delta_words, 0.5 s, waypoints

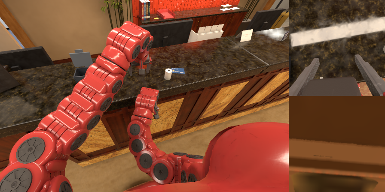R 32 713 395, 0 100 0, 96 0 29, 80. L -27 428 516, -5 93 37, 98 -2 20, 80. Camera 1701, 0 77 63, 100 0 0

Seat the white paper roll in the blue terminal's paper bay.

R right 1 tipaway 0 L right 174 up 5 away 21 tipaway 27 cw 6 tipleft 5
